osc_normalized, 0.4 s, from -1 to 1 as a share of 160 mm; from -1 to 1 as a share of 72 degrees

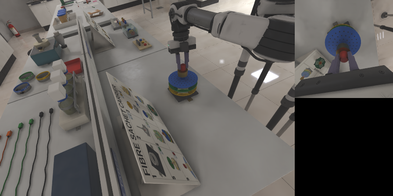R 585 -106 163, 6 22 -97, -97 24 -1, 24. Base. Camera 903 401 563, -16 -70 -70, -92 37 -16

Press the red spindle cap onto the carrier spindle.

[0.003, 0.006, -0.063, 0.000, 0.000, 0.000, 0.99, 0.000, 0.000, 0.000]
